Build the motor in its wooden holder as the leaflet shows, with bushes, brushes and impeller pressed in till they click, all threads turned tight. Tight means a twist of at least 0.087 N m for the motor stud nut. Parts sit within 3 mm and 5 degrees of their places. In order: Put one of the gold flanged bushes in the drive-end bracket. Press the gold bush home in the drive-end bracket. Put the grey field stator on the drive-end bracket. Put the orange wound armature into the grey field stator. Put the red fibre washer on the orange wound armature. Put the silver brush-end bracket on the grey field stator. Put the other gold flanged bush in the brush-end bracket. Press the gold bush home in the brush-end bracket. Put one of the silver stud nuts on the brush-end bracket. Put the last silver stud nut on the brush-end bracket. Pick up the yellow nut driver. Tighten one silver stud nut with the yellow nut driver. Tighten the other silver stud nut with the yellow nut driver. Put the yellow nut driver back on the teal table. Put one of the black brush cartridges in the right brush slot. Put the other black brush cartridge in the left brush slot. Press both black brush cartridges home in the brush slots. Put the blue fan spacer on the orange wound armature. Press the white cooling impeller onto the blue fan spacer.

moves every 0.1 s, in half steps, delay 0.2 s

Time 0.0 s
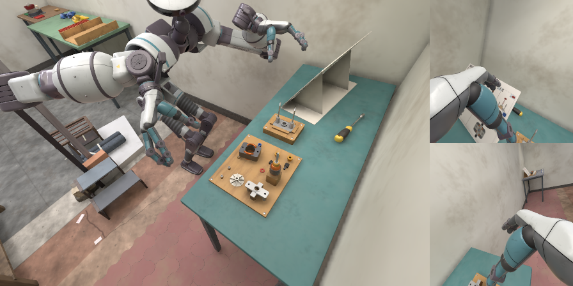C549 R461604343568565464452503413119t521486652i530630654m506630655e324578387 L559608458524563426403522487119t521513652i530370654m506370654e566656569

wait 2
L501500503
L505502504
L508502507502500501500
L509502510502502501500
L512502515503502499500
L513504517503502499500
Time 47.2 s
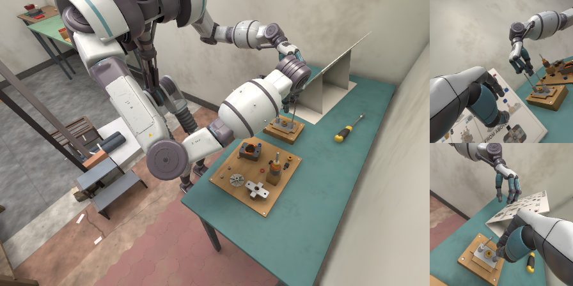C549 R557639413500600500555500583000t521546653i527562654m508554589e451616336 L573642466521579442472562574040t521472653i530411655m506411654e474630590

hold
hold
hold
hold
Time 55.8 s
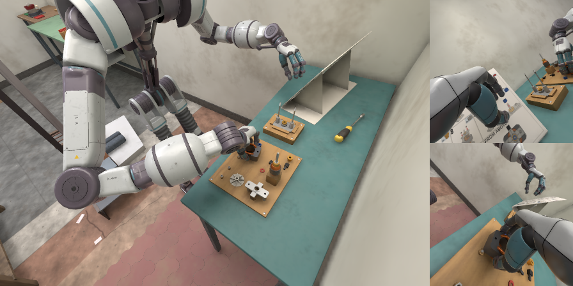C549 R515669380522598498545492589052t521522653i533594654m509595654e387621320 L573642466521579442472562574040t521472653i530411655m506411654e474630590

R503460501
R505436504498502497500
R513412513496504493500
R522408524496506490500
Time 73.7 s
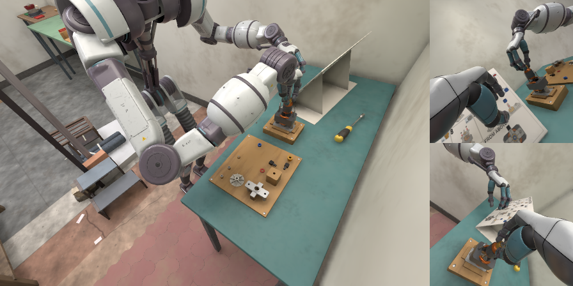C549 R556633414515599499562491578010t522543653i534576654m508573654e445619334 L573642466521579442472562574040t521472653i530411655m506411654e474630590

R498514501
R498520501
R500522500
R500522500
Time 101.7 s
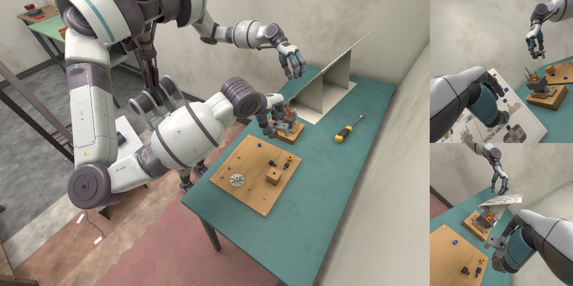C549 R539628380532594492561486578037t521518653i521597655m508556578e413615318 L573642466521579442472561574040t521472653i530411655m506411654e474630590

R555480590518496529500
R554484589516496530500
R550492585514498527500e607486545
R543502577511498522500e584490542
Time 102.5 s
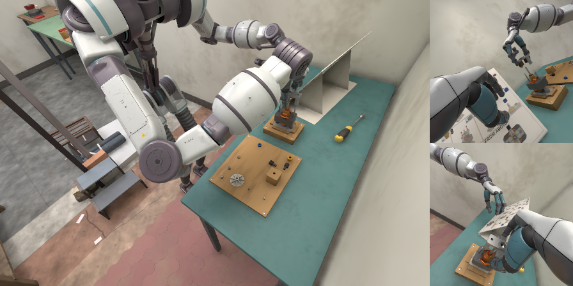C549 R557626414501600510562492578037t521518653i521597655m508556578e450613333 L574642466521579442472561574040t521472653i530411655m506411654e474630590

R500510500
hold
hold
hold
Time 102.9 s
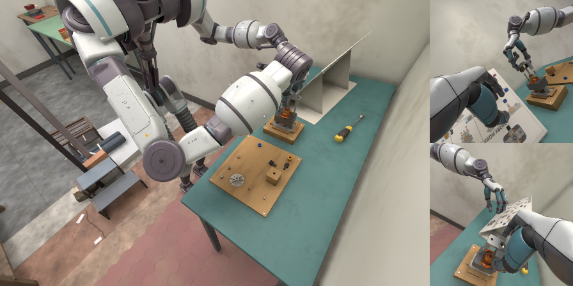C549 R557629414502599510562491578037t521518653i521597655m508556578e449615334 L573642466521579442472561574040t521472653i530411655m506411654e474630590

hold
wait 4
R498500501499500503500
R498502501498498504500
R498504501
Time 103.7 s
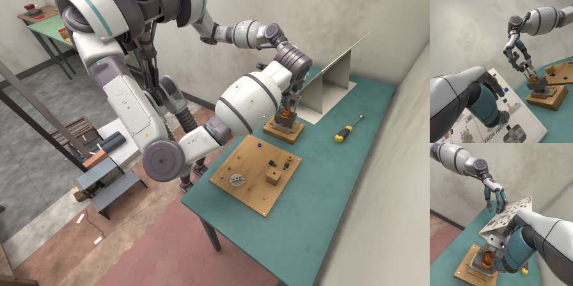C549 R557629414501599510562491578037t521518653i521597655m508556578e449615334 L573642466521579442472562574040t521472653i530411655m506411654e474630590

R500506500
R500510500
R500512500
R498514501
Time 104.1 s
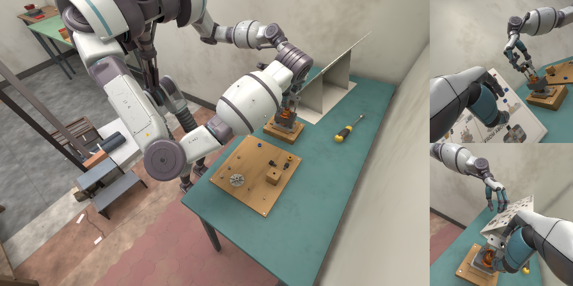C549 R557630414500600509562493578037t521518653i521597655m508556578e450615334 L573642466521579442472562574040t521472653i530411655m506411654e474630590

R500514500
R500512500
R500508500
hold
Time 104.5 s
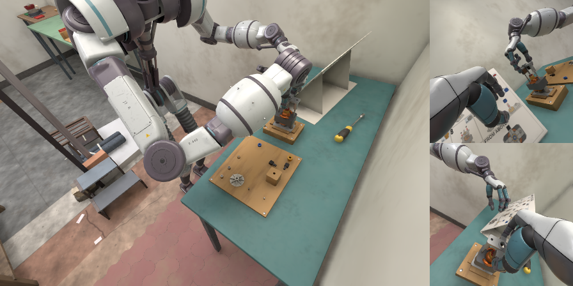C549 R557633414500600509562493578037t521518653i521597655m508556578e449616335 L573642466521579442472561574040t521472653i530411655m506411654e474630590

hold
hold
R500506500
R500514500
R500528500
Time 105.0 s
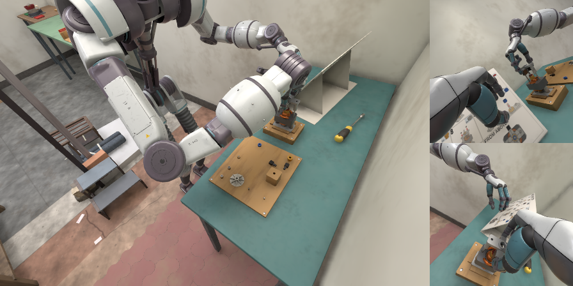C549 R557634414500600509562493578037t521518653i521597655m508556578e449616335 L573642466521579442472562574040t521472653i530411655m506411654e474630590

R500534500
R498536501
R498532501
R500522500
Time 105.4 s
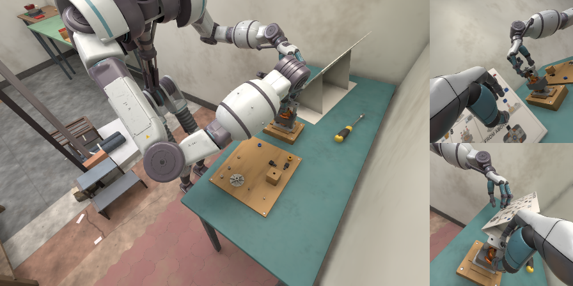C549 R557640414500600509562493578037t521518653i521597655m508556578e447619336 L573642466521579442472561574040t521472653i530411655m506411654e474630590

R500512500t503520497
hold
hold
hold
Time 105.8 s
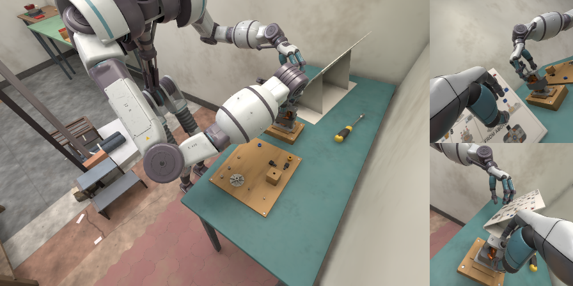C549 R557644414500600509562493578037t522518653i521597655m508556578e446621336 L573642466521579442472561574040t521472653i530411655m506411654e474630590

Rt501510499i501490499
Rt499500500i500499500
Rt500499500i500501500
hold
R500500500t501500500i500501500
Rt500499500
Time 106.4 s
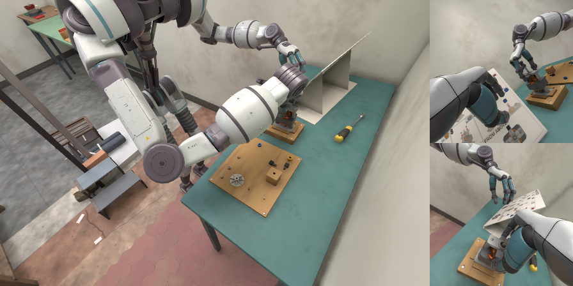C549 R557644415500600509562493578041t522516653i521599655m508556578e446621336 L573642466521579442472562574040t521472653i530411655m506411654e474630590

Rt500495500i500505500m500500501
Rt500491500i501509500m500499506
Rm500498509
Rt500496500i500504500m500498509
Rm500500507
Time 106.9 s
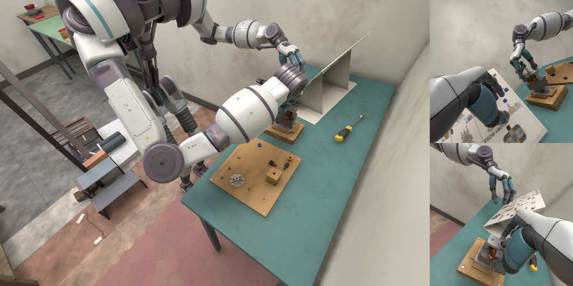C549 R557644415500600509562493578050t522510653i521606655m508555582e446621336 L573642466521579442472562574040t521472653i530411655m506411654e474630590

Rm500501505
R500496500m500501504
R500486500
R500468500
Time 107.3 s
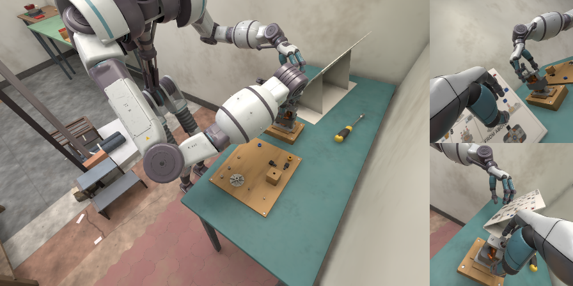C549 R557644415500600509562493578053t522508653i521608655m508554592e446621336 L573642466521579442472562574040t521472653i530411655m506411654e474630590

R500444500
R499432491499504498500t500503500i500497500
R498430478496508493500t500506500i500494500
R493450455494514483500t500509500i500491500
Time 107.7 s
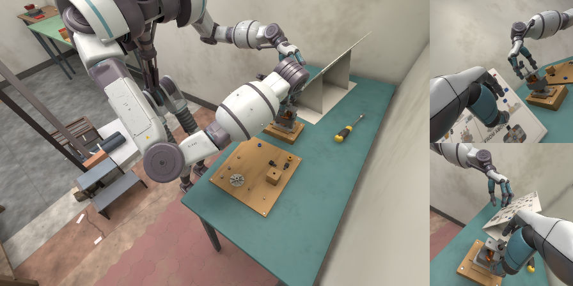C549 R557634414501600509562492578052t522508653i521607655m508554593e448617335 L573641466521579442472562574040t521472653i530411655m506411654e474630590

R489478429490524469500t499511500i500489500
R484514413489534462500t500510500i501489500
R484534404491540463500t500510500i501489500
R488550404494542471500t500509500i500495500
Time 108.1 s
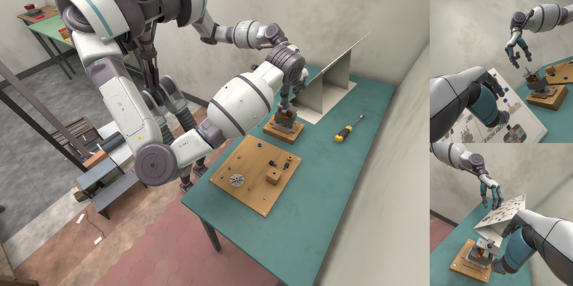C549 R556628404516599503570487570037t521518653i521597655m508554593e436617328 L574642466521579442472562574040t521472653i530411655m506411654e474630590

R492562406498544485500t500508500i500495500
R497570415500546500500t500503500i501496500
R500580423498548513500t500499500i500499500
R502586438496546524500t501506499i501493499m500500499
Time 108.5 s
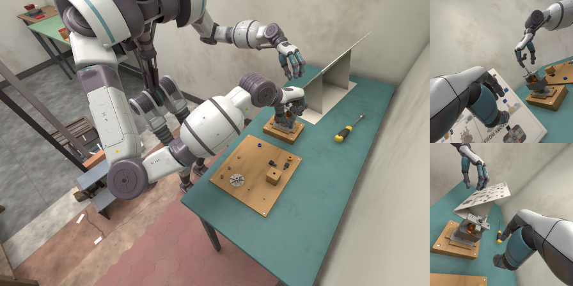C549 R555637384531595493585476547022t521529654i522589655m508554593e417626328 L573641466521579442472562574040t521472653i530411655m506411654e474630590

R504590453491542531500t500501500i500498500m500500501
R505582469489534528500t500505499i500495499m500500499
R504572483489524521500t500499500i500501500m500500501e529512520
R500556493493514511500i500501500
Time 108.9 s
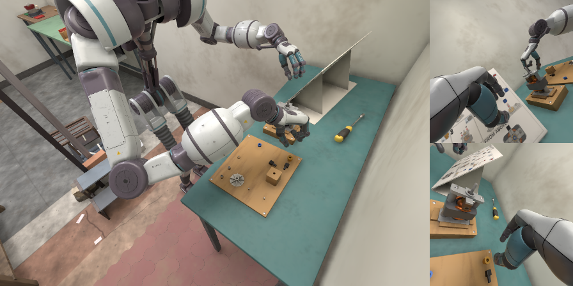C549 R554654372511598484598492520017t522531653i523584655m509554593e421631333 L573641466521579442472561574040t521472653i530411655m506411654e474630590

R499536498
R500520500t500499500
R500508500498500501500
hold
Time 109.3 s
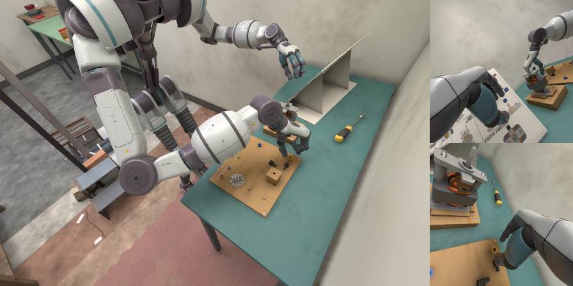C549 R554664370503598480599500511018t522531653i523585654m509554593e422633335 L573642466521579442472561574040t521472653i530411655m506411654e474630590

hold
hold
hold
hold
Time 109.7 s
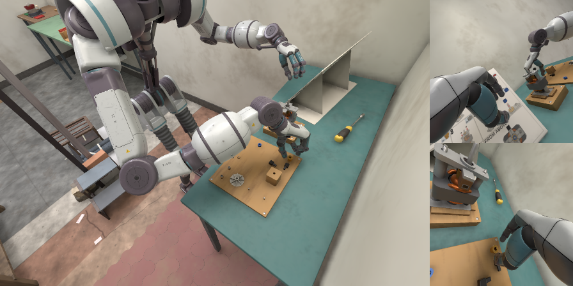C549 R554664370502598479599500511019t522531653i523585654m509554593e423633335 L573642466521579442472562574040t521472653i530411655m506411654e474630590

hold
R498506501
R498512501
R498520501
R500522500
R500522500
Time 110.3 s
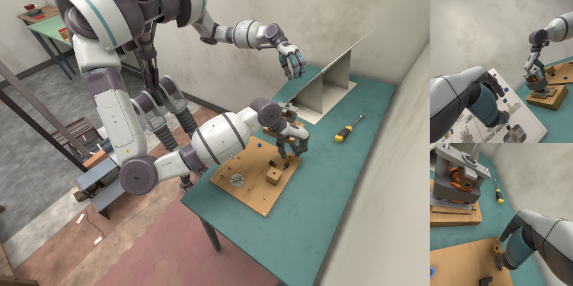C549 R554667370502598479599500511019t522531653i523585654m509554593e422634336 L573642466521579442472562574040t521472653i530411655m506411654e474630590

R499518498
R499514498
R500510500
hold
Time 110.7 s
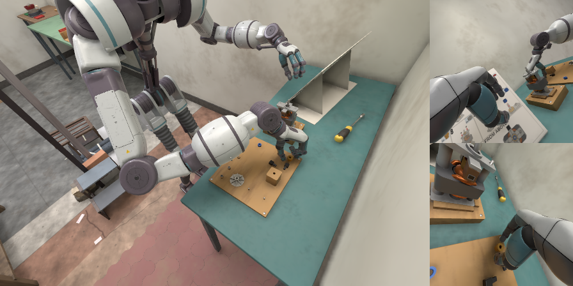C549 R554671370502598479599500511019t522531653i523585654m509554593e421635337 L573642466521579442472562574040t521472653i530411655m506411654e474630590

hold
Rt500501500
Rt500505500i500496500
Rt500508500i501493500
Rt500510500i501490500
Rt500510500i501490500
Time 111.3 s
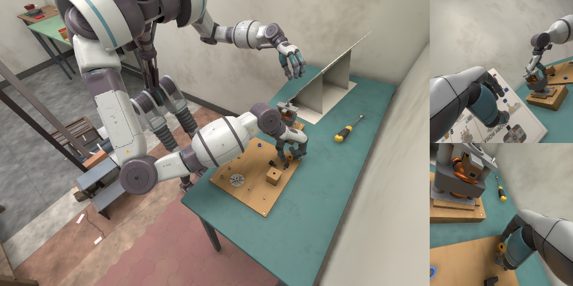C549 R554671370502598479599500511015t522533653i523583655m509554593e421635337 L573642466521579442472562574040t521472653i530411655m506411654e474630590

Rt500502499i500498499m500500499
Rt501506498i501494498m500500496
Rt501511496i502489496
Rm500500496
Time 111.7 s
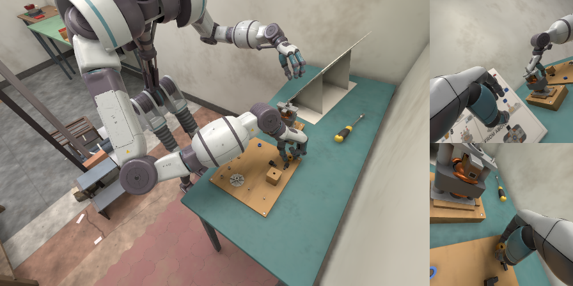C549 R554671370502598479599500511007t522539653i524577655m509554593e421635337 L573642466521579442472562574040t521472653i530411655m506411654e474630590

Rt501512496i502487496m500500496
Rt501512497m500500496
Rm500500496
Rm500500496
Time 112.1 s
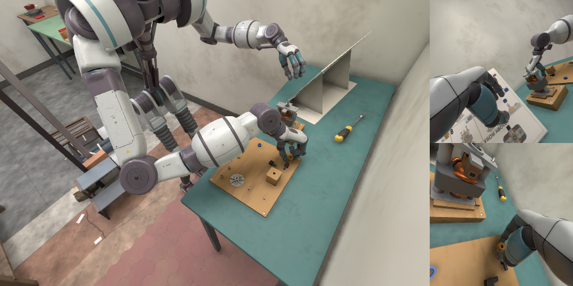C549 R554671370502598479599500511005t522540652i524577654m509555587e421635337 L573642466521579442472562574040t521472653i530411655m506411654e474630590

hold
R500496500m500500496
R500488500
R500472500501496497500
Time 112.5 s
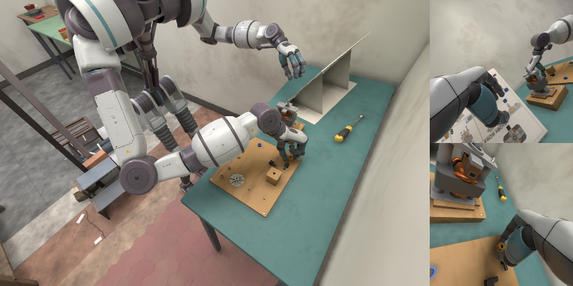C549 R554671370502598479599500511005t522540653i524577654m509555583e421635337 L573642466521579442472562574040t521472653i530411655m506411654e474630590

R499456503501492494500m500501498
R497440507503486489500
R496432512505482481500
R496432517505478478500
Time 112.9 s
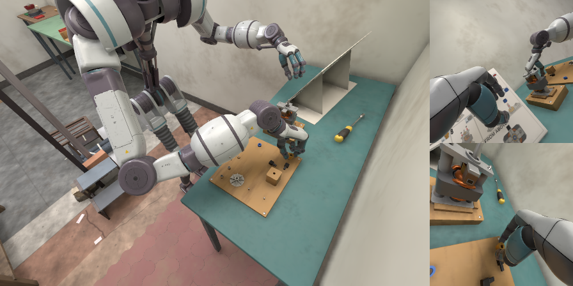C549 R554665371506598480599497515005t522540653i524577654m509555579e420633334 L573642466521579442472562574040t521472653i530411655m506411654e474630590

R495438522506474475500
R497438530505470478500e477478474
R498440539503468482500e489472474
R504436549500466488500e510466475
